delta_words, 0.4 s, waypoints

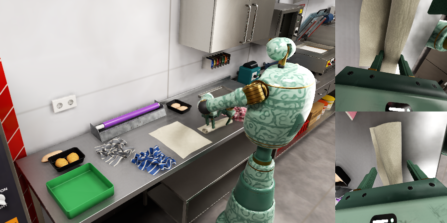R 441 1049 1805, -21 95 23, 65 31 -70, 84. L 344 1069 1736, 19 96 -19, 65 -27 -71, 40. Base. Camera 1105, 1 48 88, 100 -3 0

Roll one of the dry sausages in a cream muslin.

R left 3 down 15 away 3 tipaway 10 tipleft 9 close 6 L left 2 down 1 away 1 tipnear 10 tipright 9 close 2 B500500500
